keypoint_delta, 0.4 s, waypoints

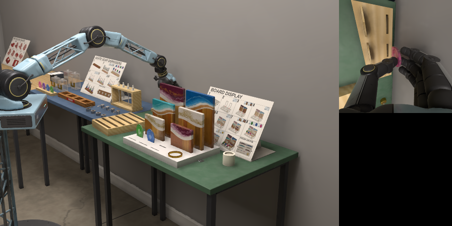R 18 709 2663, 33 90 28, 69 -43 58, 0, tips 0 -5 173, 30 21 178, 0 19 178, -30 21 178. Base. Camera 812, 0 29 96, 100 0 0

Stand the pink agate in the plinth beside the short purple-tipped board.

R476456447502498503496502497t500511494i500501500m500486495r500500500 B500500500
